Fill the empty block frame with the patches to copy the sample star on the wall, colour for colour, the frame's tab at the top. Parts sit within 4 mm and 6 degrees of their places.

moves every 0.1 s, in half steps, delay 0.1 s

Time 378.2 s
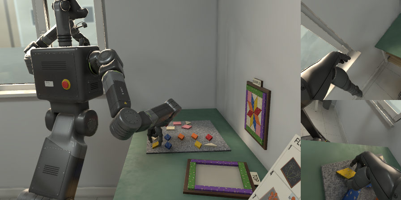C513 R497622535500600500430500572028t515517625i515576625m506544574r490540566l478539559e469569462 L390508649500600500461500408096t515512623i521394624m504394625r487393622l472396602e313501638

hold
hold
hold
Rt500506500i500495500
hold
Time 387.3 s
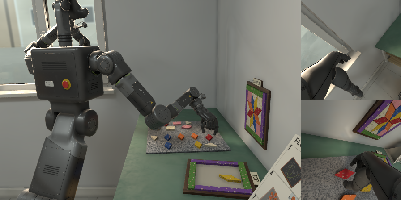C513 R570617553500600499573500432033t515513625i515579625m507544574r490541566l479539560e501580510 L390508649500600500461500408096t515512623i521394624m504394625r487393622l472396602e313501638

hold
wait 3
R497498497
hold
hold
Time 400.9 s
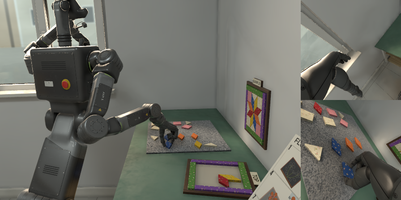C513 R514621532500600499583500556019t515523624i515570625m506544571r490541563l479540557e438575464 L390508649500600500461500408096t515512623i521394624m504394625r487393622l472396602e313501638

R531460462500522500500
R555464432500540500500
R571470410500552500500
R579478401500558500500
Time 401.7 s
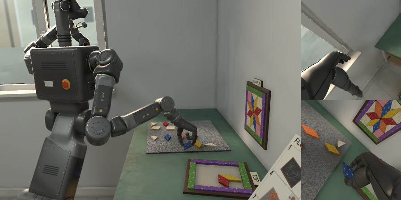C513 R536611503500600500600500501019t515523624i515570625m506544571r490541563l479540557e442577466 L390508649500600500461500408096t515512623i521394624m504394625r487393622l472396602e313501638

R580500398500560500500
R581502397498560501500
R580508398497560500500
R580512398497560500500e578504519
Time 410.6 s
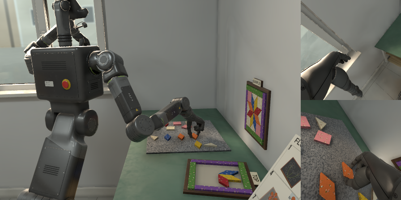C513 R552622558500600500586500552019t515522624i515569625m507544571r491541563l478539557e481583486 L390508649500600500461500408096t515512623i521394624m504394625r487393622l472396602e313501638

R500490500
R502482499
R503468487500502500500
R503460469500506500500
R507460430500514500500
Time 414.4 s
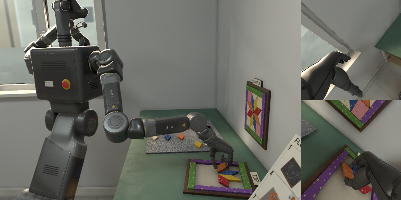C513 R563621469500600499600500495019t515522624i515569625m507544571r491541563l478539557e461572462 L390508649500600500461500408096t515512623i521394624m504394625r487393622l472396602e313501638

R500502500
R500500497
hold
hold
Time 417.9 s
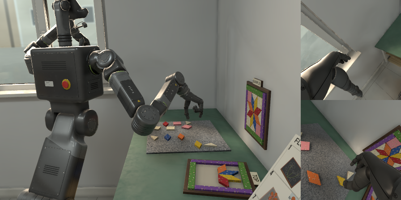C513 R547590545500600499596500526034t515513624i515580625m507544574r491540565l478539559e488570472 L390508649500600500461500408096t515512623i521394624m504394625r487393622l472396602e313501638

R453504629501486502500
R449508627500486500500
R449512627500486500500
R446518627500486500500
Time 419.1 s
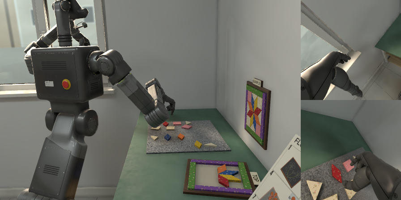C513 R517610613500600499586501551034t515513624i515580625m507544574r491540565l478539559e499582525 L390509649500600500461500408096t515512623i521394624m504394625r487393622l472396602e313501638

R489544515
R495532504503498500500
R497520500
R499510498
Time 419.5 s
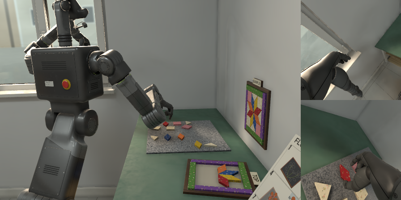C513 R516616616500600499586501552034t515513624i515580625m507544574r491540565l478539559e496584526 L390509649500600500461500408096t515512623i521394624m504394625r487393622l472396602e313501638

hold
hold
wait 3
R502498496
hold
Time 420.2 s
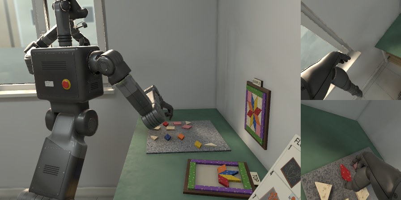C513 R516617616500600500585500552034t515513624i515580625m507544574r491540565l478539559e496584525 L390509649500600500461500408096t515512623i521394624m504394625r487393622l472396602e313501638

R500498497
R499498498
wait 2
R500508497500502500500t500505500i500495500
R499518496
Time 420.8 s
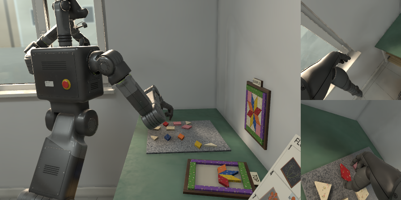C513 R516618615500600500586500552033t515514624i515579625m507544574r491540565l478539559e496584524 L390509649500600500461500408096t515512623i521394624m504394625r487393622l472396602e313501638

R497524497t500505500i500495500
R499522498t500504500i500495500
R499514498t500504500i500495500
Rt500504500i500495500
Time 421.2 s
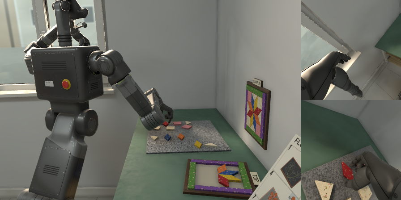C513 R516622615500600499586500551024t515519624i515573625m507544574r491540565l478539559e495585524 L390509649500600500461500408096t515512623i521394624m504394625r487393622l472396602e313501638

Rt500504500i500495500
Rt500504500i500495500
Rt500501500i500499500
Rt500503499i500497499m500500499
Rm500500498r499500498l501500499
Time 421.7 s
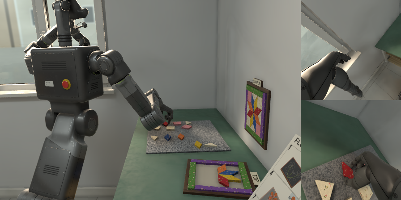C513 R516622615500600499586500551019t515522625i515570626m507544574r491540565l478539559e495585523 L390509649500600500461500408096t515512623i521394624m504394625r487393622l472396602e313501638

Rt500504499i500496499m500500497l501500498
Rr500501498
hold
R500490500m500500499r500501499l500501499
R502482496
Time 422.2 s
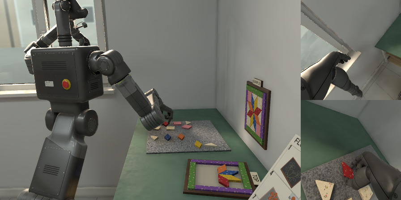C513 R516622615500600499586500551019t515523624i515569625m507544571r490541563l479539557e495585524 L390509649500600500461500408096t515512623i521394624m504394625r487393622l472396602e313501638

R506470482
R511464460
R520466424500498500500e530474423
R528470389500496500500
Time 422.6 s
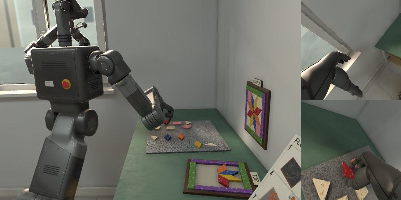C513 R517618612500600500586500551019t515523624i515569625m507544571r490541563l479540557e496584521 L390509649500600500461500408096t515512623i521394624m504394625r487393622l472396602e313501638

R534478368500494500500
R535482366500494500500
R535486366500494500500
R533488370500494500500
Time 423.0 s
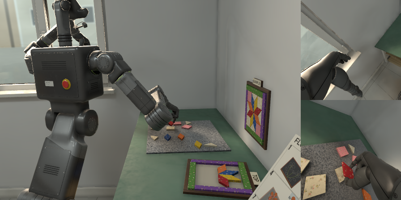C513 R524613585500600500584500554019t515523624i515569625m507544570r490541563l479540557e503571489 L390508649500600500461500408096t515512623i521394624m504394625r487393622l472396602e313501638

R533490367498494501500
R535494366
R535496366497496500500
R535496366499496498500e404466402
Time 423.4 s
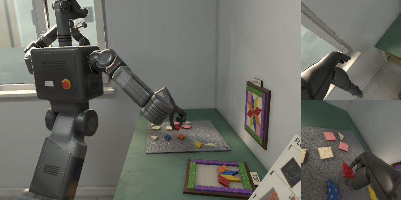C513 R530611560499600500582500557019t515523624i515569625m507544570r490541563l479540557e495555465 L390508649500600500461500408096t515512623i521394624m504394625r487393622l472396602e313501638

R535496366499494498500e380498423
R535498366e372518445
R534500368500496500500e384520466
R536502367498494501500e398524483
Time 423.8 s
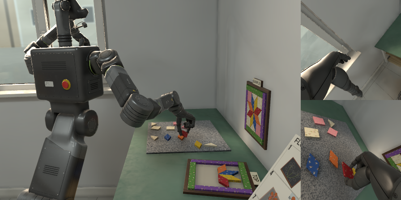C513 R536611537500600500580500560019t515523624i515569625m507544570r490541563l479540557e478555454 L390508649500600500461500408096t515512623i521394624m504394625r487393622l472396602e313501638

R536504367497494500500e413532499
R536504367499494498500e428542513
R534506368499494498500e446550526
R533508370500494500500e470546530
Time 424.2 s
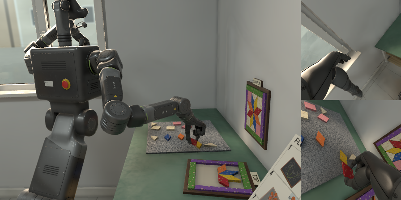C513 R543611511500600500578500562019t515523624i515569625m507544570r490541563l479540557e460561453 L390508649500600500461500408096t515512623i521394624m504394625r487393622l472396602e313501638

R533512370498494501500e492528519
R533516372497494500500e511504504
R531516392497494500500
R523518414
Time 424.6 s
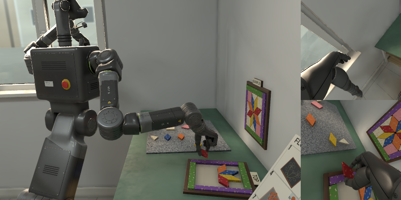C513 R550614485500600501576500565019t515523624i515569625m507544570r490541563l479540557e457567457 L390508649500600500461500408096t515512623i521394624m504394625r487393622l472396602e313501638

R516518440499498498500
R510516458499498498500
R508514478
R504512489
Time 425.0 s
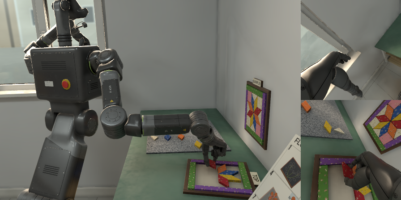C513 R553617471500600500574500567019t515523624i515569625m507544570r490541563l479540557e461565456 L390508649500600500461500408096t515512623i521394624m504394625r487393622l472396602e313501638

hold
hold
hold
hold
hold
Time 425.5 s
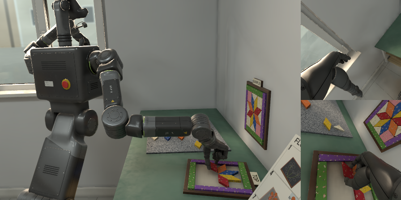C513 R554619469500600500574500567019t515523624i515569625m507544570r490541563l479540557e462565456 L390508649500600500461500408096t515512623i521394624m504394625r487393622l472396602e313501638

R498498504
R499498506
hold
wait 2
R498498504500502500500
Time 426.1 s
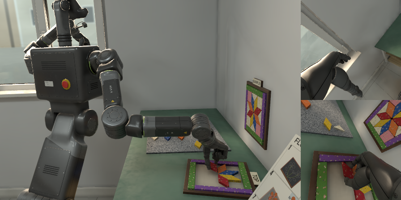C513 R554619470500600500574500567019t515523624i515569625m507544570r490541563l479540557e462565456 L390508649500600500461500408096t515512623i521394624m504394625r487393622l472396602e313501638

R499500506
R499506506500502500500
R501510504
R500512503
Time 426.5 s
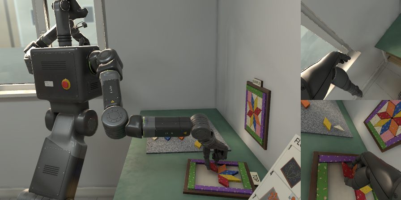C513 R554620470500600500575500566019t515523624i515569625m507544570r490541563l479540557e462566457 L390508649500600500461500408096t515512623i521394624m504394625r487393622l472396602e313501638

R498508501
R500504500
R503500500
hold
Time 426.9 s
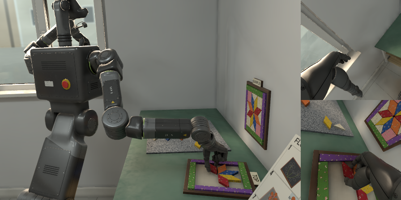C513 R554622470500600500575500566019t515523624i515569625m507544570r490541563l479540557e462567457 L390508649500600500461500408096t515512623i521394624m504394625r487393622l472396602e313501638

hold
hold
R501498502
hold
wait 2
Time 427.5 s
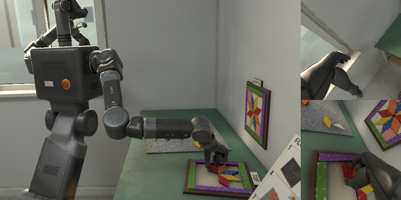C513 R555622470500600500575500566019t515523624i515569625m507544570r490541563l479540557e462567457 L390508649500600500461500408096t515512623i521394624m504394625r487393622l472396602e313501638

Rt500503500i501497500
R498498501t500501500i500499500
Rt500499500i500501500
Rt500499500i500501500
R500494503t500498500i500502500
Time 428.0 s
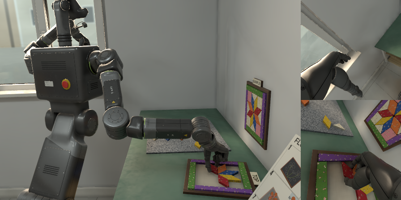C513 R555622470500600500575500566020t515522624i515570625m507544570r490541563l479540557e462567457 L390508649500600500461500408096t515512623i521394624m504394625r487393622l472396602e313501638

R500486503t500497500i500503500
R499470508499502498500t500494500i500507500m500500501r500500501
R498456520t500493500i500508500m500500502r500500502l500500501
R496450555500506500500m500500503l500500502
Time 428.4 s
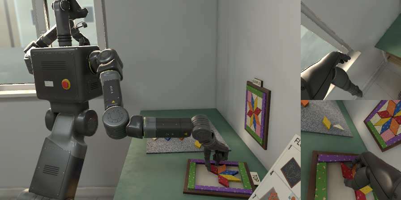C513 R555620470500600500575500566025t515519624i515574625m507544571r490541563l479540557e462566457 L390508649500600500461500408096t515512623i521394624m504394625r487393622l472396602e313501638

R495452595500508500500r500500502l500499502
R494462622500510500500l500500501
R493472630500510500500i500501500r500499501l500500501
R493484630500510500500l501500501
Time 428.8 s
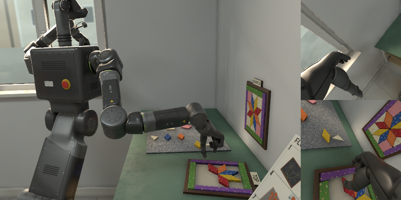C513 R554611488500600499579500562033t515514624i515579625m507544573r490541565l478540559e461567457 L390508649500600500461500408096t515512623i521394624m504394625r487393622l472396602e313501638

R493492630500510500500m499500501
R493500630502510499500
R493506627502510499500
R494514609500510500500
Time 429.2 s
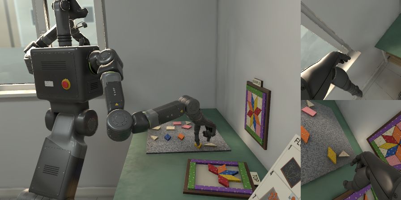C513 R552610510501600499582500557033t515513624i515580625m506544574r490540566l479539560e464571462 L390508649500600500461500408096t515512623i521394624m504394625r487393622l472396602e313501638

R496518586500508500500
R497524559
R497524541500502500500
R498522520500502500500
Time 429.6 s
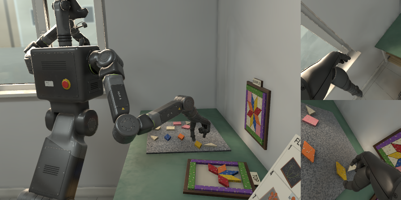C513 R552613528501600500585499552034t515513624i515580625m506544574r490540566l479539560e469578470 L390508649500600500461500408096t515512623i521394624m504394625r487393622l472396602e313501638

R499516508
hold
hold
hold
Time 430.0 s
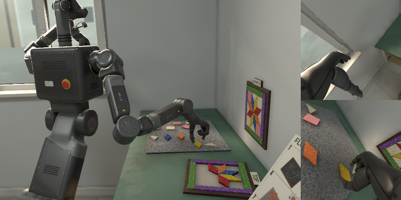C513 R551617530501600500586500552034t515513624i515580625m506544574r490540566l479539560e468580472 L390508649500600500461500408096t515512623i521394624m504394625r487393622l472396602e313501638

R498508501501500502500t500503500i500497500
R498518501t500505500i500495500
R500526503i500495500
R500524503t500504500i500495500
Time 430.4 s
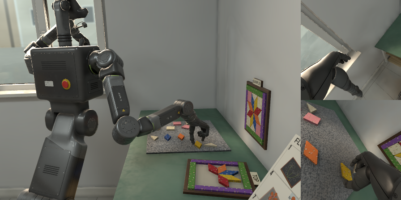C513 R551619530500600500586500552029t515516624i515577625m506544574r490540566l479539560e468580473 L390508649500600500461500408096t515512623i521394624m504394625r487393622l472396602e313501638

R500516503t500504500i500495500
Rt500504500i500495500
Rt500504500i500495500
R500498500t500504500i500495500
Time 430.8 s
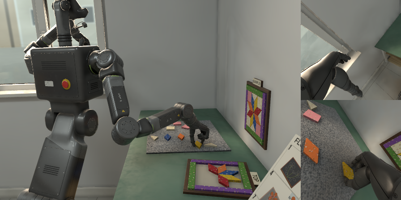C513 R551622531500600500586500552021t515521624i515571626m506543574r490540566l479539560e467581473 L390508649500600500461500408096t515512623i521394624m504394625r487393622l472396602e313501638

Rt500504500i500495500
Rt500501500i500498500
Rt500502499i500497499m500500498r500500499l500500499
Rt500504499i500495499r500500498l500500498
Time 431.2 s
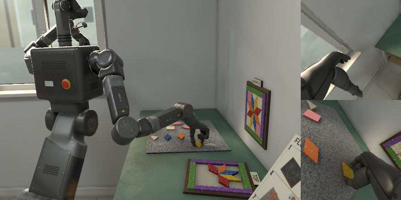C513 R551622530500600500586500552019t515522625i515570626m506543574r490540566l479539559e467581473 L390508649500600500461500408096t515512623i521394624m504394625r487393622l472396602e313501638

Rm501500497
Rr500501498l500500498
R500490503
R500482500498498501500
R500466487500494500500
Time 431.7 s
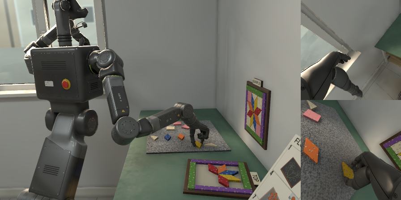C513 R551622530500600500586500552019t515522624i515569626m507544571r490541563l479540557e467581473 L390508649500600500461500408096t515512623i521394624m504394625r487393622l472396602e313501638

R497458468500486500500
R494456430500470500500e495450440
R490464397498454501500e488432425
R490472374500446500500e486424426
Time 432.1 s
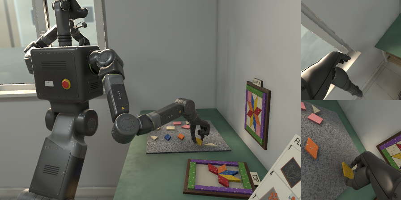C513 R551615524500600500580500560019t515522624i515569626m507544571r490541563l479539557e468575467 L390508649500600500461500408096t515512623i521394624m504394625r487393622l472396602e313501638

R490480368500444500500e487438446
R492488367500442500500e494470477
R492496370501442502500e508482488
R491504373501442502500e522478489
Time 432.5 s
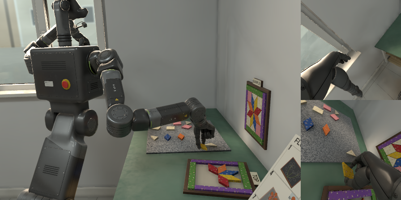C513 R549611498500600499553501585019t515522624i515569626m507544571r490541563l479539557e465564456 L390508648500600500461500408096t515512623i521394624m504394625r487393622l472396602e313501638

R490512374500444500500e536484496
R489518392500450500500e539488504
R491524417498460501500e541488505
R494526443498472501500
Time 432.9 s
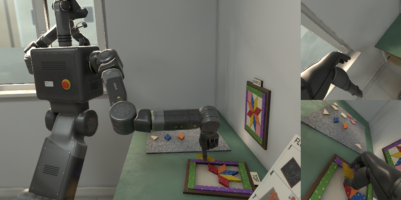C513 R547613474500600501519499598019t515522624i515569626m507543571r490541563l479539557e470561455 L390508649500600500461500408096t515512623i521394624m504394625r487393622l472396602e313501638

R496526464497482500500
R499520483
R498514494497496500500
R499506498
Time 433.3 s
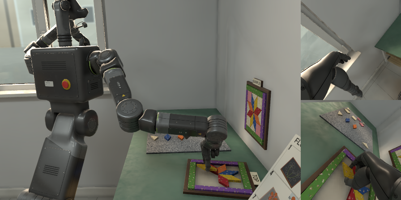C513 R547618465500600500505500600019t515522624i515569626m507543571r490541563l479539557e476559456 L390508649500600500461500408096t515512623i521394624m504394625r487393622l472396602e313501638

R498502501
hold
hold
R498500504498504501500
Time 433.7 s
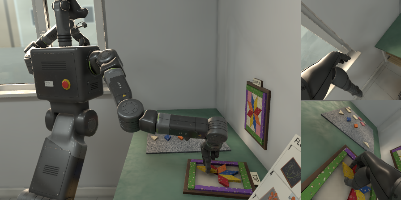C513 R547619465500600500505500600019t515522624i515569626m507543571r490541563l479539557e476559456 L390508649500600500461500408096t515512623i521394624m504394625r487393622l472396602e313501638

R497502505500506500500
R497506505500506500500
R498510504
R500512503
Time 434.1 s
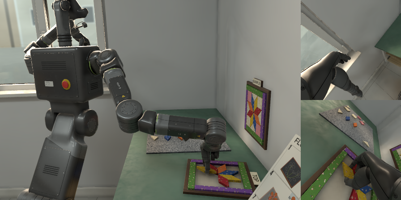C513 R546620465500600500508500600019t515522624i515569626m507543571r490541563l479539557e475560456 L390508649500600500461500408096t515512623i521394624m504394625r487393622l472396602e313501638

R500510503
hold
R503498503
hold
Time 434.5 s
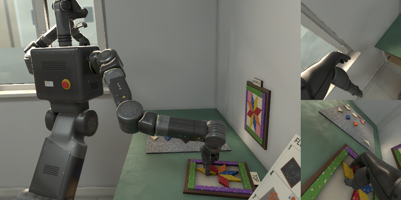C513 R546622465500600500508500600019t515522624i515569626m507543571r490541563l479539557e475561457 L390508649500600500461500408096t515512623i521394624m504394625r487393622l472396602e313501638

hold
hold
R498498501t500503500i500497500m500500499
R498500501t500501500i500499500m500500499
Rt500499500i500501500m500500501
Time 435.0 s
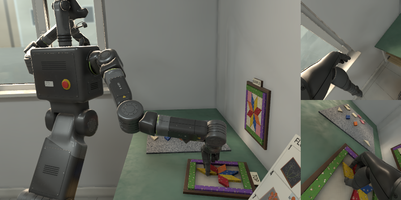C513 R547622465500600500508500600019t514522624i515569626m507544570r490541563l479539557e476561457 L390508649500600500461500408096t515512623i521394624m504394625r487393622l472396602e313501638

R500498503t500499500i500501500m500500501
R500492503t500498500i500502500
R501484504t500497500i500503500
R503468510500502500500t500494500i500507500
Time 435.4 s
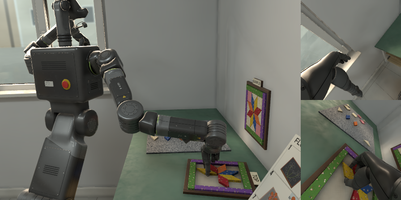C513 R547622465500600500508500600022t514520624i515571626m507543571r490541563l479539557e476561457 L390508649500600500461500408096t515512623i521394624m504394625r487393622l472396602e313501638

R509452524500504500500t500492500i500509500m500500502r500500502l500500502
R523444559500514500500t501495500
R539444598500522500500m499500502
R549452626500528500500r500499501l500500501
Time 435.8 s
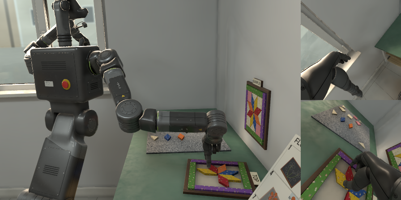C513 R551612475500600500516500599033t515513624i515580626m507543573r490541565l478539559e475560457 L390508649500600500461500408096t515512623i521394624m504394625r487393622l472396602e313501638

R549462636500530500500r500499501
R543470638500532500500m500500501
R535476637502534499500
R523480639502536499500
